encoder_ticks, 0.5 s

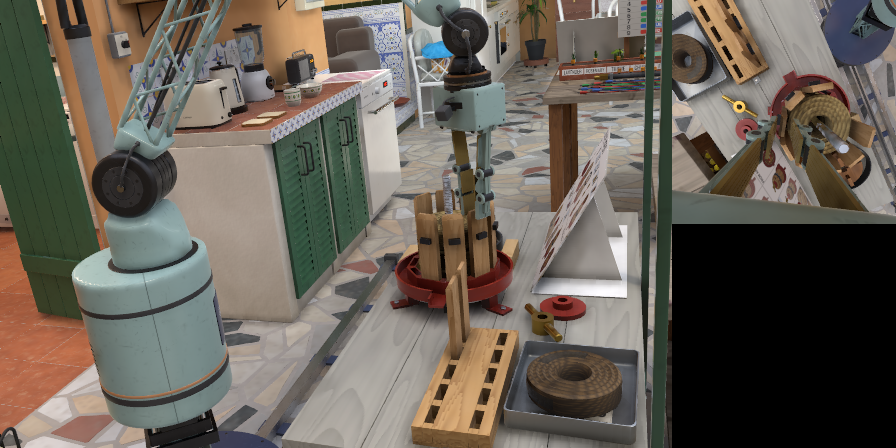R joints 26 29 110 0 41 -40, 659 -309 231, 0 0 -100, -24 97 0, 28. Torso joints 42. Base. Camera 13 -1497 690, 27 91 -33, 94 -32 -13
2345,2382,3295,2045,2514,1599,28,42,0,0,2048

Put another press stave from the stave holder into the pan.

2405,2324,3275,2048,2592,1428,42,42,0,0,2048
